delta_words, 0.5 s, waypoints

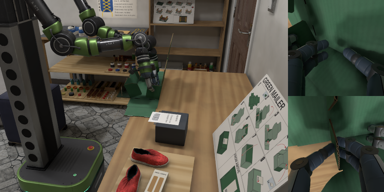R 36 512 1125, 29 94 17, 10 -21 97, 0, tips 0 -8 144, 12 6 147, -12 6 146. L 57 548 1229, 8 72 -69, 31 64 70, 25, tips 0 21 145, 12 -21 147, -12 -21 147. Base. Camera 1378, -1 44 90, 100 1 0

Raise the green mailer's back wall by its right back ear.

R left 15 down 38 away 1 tipaway 2 tipleft 10t500512494i500487494m500487494 L left 4 down 14 away 1 tipleft 1 open 32t500532503i500499500m500499500 B500500500
